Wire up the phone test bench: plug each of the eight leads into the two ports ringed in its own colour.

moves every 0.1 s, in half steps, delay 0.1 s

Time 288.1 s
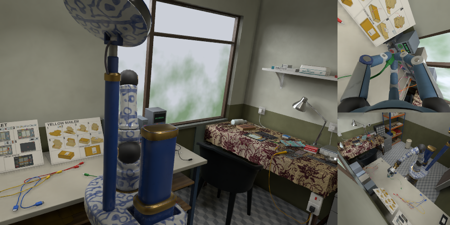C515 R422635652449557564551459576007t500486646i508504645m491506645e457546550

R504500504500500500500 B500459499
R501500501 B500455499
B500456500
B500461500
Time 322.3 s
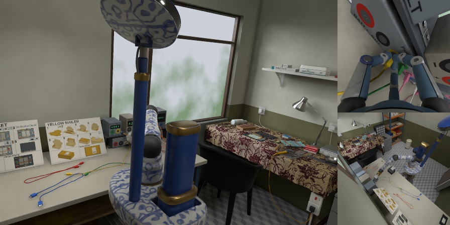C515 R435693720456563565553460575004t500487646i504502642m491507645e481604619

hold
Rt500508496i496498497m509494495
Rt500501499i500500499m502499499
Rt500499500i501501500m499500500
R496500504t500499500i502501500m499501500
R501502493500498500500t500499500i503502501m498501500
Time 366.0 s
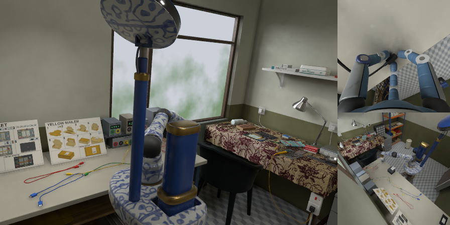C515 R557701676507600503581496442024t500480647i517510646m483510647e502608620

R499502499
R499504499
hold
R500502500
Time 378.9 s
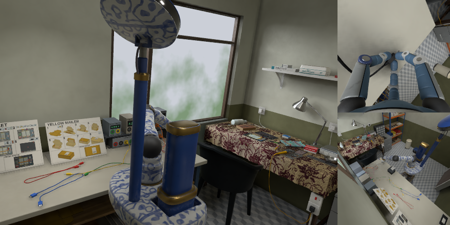C515 R554701676540590517575478437012t500485645i511506645m489508644e477603619

R501504499500500497500m501497499
R500504497503500492500
R500502497506500483500
R499500496507500479500
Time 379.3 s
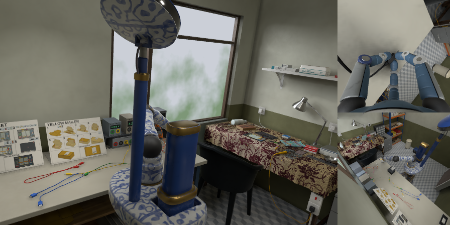C515 R554702676544588519574477437012t500485645i511506645m489507644e475604618

R497500497510500473500
R497500497511500469500t500504499i500499500m501496499
R494500497513500467500t500503499
R496500499513500467500t500504498
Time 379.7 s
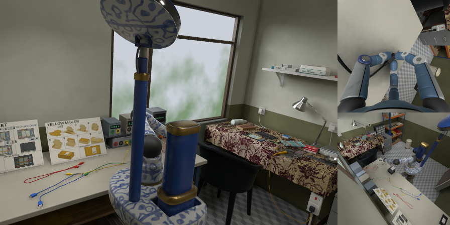C515 R554701675560576525568467435011t500485645i511506644m488507645e464609617

R496500499513500467500i497499499
R496500499513500467500
R496500499513500467500m502496499
R496500499513500470500
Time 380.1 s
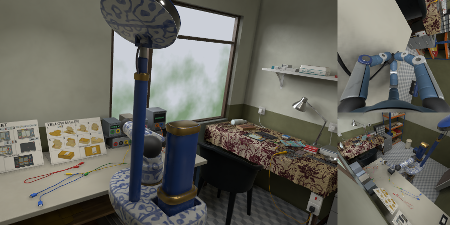C515 R554701675576557531560459431010t500485645i509505644m488507645e449626612

R497500500508500480500
hold
Rt500503499m502497499
Rt500501500i502501501m500498500
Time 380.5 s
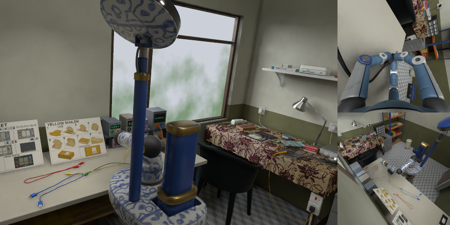C515 R553701675582547534555456429009t500486645i508505644m488507645e442643606

Rt500502499i501500500m502497499
Rt500504498i498499499m504496498
hold
hold
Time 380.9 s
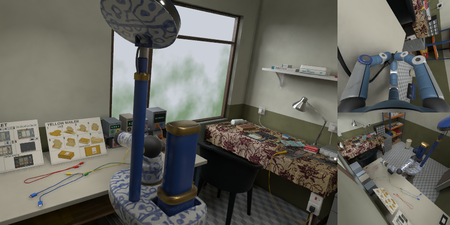C515 R553701675582547534555456429009t500486645i508504643m488507646e442644606

Rt500504498m504495497
R500498500
R500494500m504495498
R500488500
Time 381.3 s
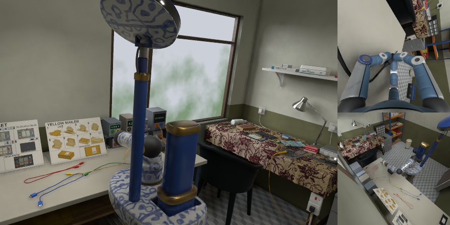C515 R553701675582547534555456429008t500486645i507504643m488507645e442643606

R500484500
R500480500
R500478500
R500476500
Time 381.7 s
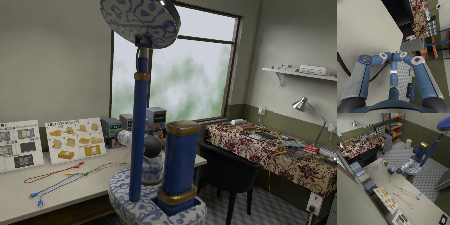C515 R553698675582547534555456429008t500486645i507504643m488507646e442640606

R500480500
R500486500
hold
hold
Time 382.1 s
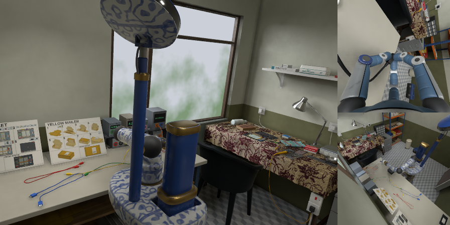C515 R553693675582547534555456429008t500486645i507504643m488507646e442637606

hold
R490498507500494500500
R482494516500488500500
R470488527499480501500
R462486535497472503500
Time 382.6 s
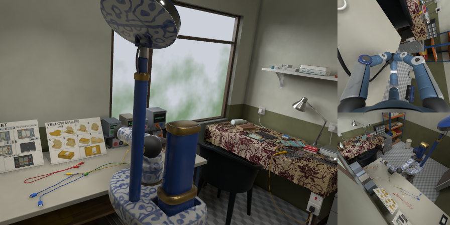C515 R551693677580547537558456432008t500486645i507504643m488507646e441634607

R453484541499466504500t500505498i498499499m505495497
R451482544500464503500t500507498i496498498m507494496
R446480548499462501500t500508497i495497497m508493495
R446482548497464503500t500509496i495497497m509491494
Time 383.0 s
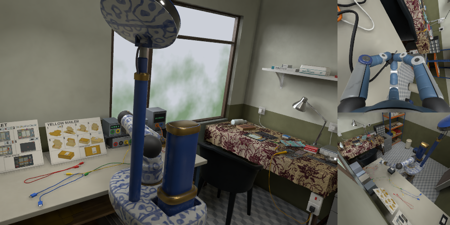C515 R542689686569548554573456447007t500486645i506503642m489507645e448611610

R446484542499464504500t500510495i495497497m510490493
R445486535499462504500t500512493i494497496m511489491
R441488523497462503500
R436490513497462503500t500512494i495497497m511488492
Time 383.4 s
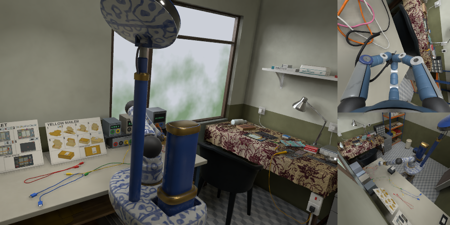C515 R529686695551550570585456469004t500487645i504502641m490507645e458596611

R432494506497462503500e530460493
R434496502497462503500
R434496502497462503500
R435496500496464501500
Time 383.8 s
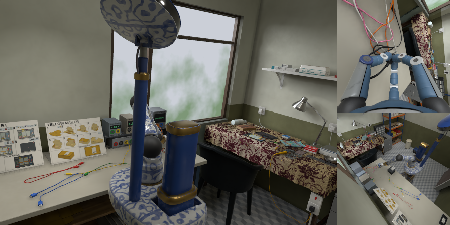C515 R514683698530551581590457494004t500487645i503502641m490507645e464587609

R435496500496464501500i496497498m510487492
R434496502497462503500
R434498502496462501500
R434498502496462501500
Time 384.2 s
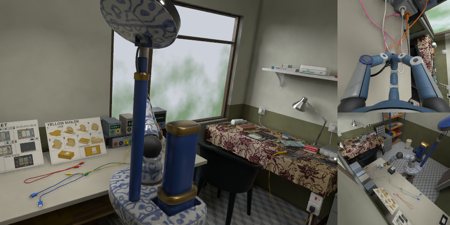C515 R500682698510553584589457516004t500487645i503501641m490507645e470581608

R434496502496464501500e518492499
R435494503496464501500e516494499
R432496503497462500500t500511494i499500499m507488493
R435498503497464500500t500512493i498499498m509487492
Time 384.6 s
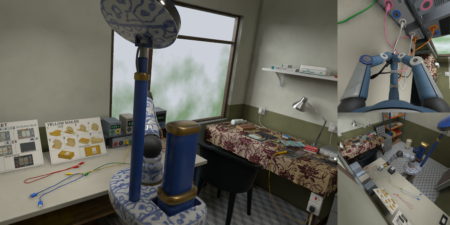C515 R483681699484555582580458543003t500486645i503501641m490507645e473579607

R439502504497470500500t500513493i497498498m510486491
R443506506499476501500
R448512507499480501500t500509495i503502502m505489495
R449516509499486501500
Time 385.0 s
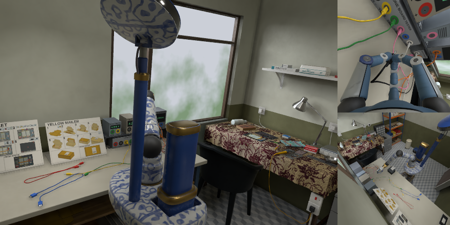C515 R469681699466556576568458561004t500487645i503502641m490507645e475579608

R451516510499488499500
R451518510499488499500i501500501
R453518510500490500500t500506497m502494498
R452518509499490501500e482524510
